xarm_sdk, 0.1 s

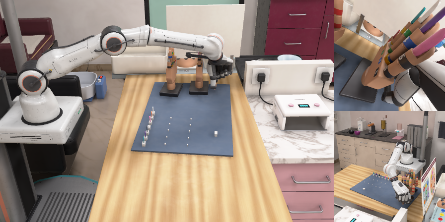R 810 316 29, 7 2 -100, 24 97 4, 18, tips 24 39 154, 24 95 156, 9 62 105, -14 57 94, -31 55 85. Base. Camera 714 -1308 823, -8 86 -50, 100 8 -2
arm.set_servo_cartesian([810.0, 316.2, 28.7, 178.0, 3.6, 166.0])
arm.set_gripper_position(115)
arm.move_thumb(24.1, 38.6, 154.4)
arm.move_index(24.1, 94.8, 156.2)
arm.move_middle(9.2, 61.9, 105.2)
arm.move_ring(-13.8, 56.9, 94.1)
arm.move_little(-30.6, 55.3, 84.5)
base.move(0.0, 0.0, 0.0)

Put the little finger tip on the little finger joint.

arm.set_servo_cartesian([810.2, 316.7, 19.8, 178.0, 3.6, 166.0])
arm.move_thumb(24.0, 38.1, 154.4)
arm.move_index(24.2, 94.7, 156.1)
arm.move_middle(9.2, 62.0, 105.3)
arm.move_ring(-13.8, 56.9, 93.4)
arm.move_little(-30.3, 55.3, 84.7)
base.move(0.1, 0.1, 0.0)
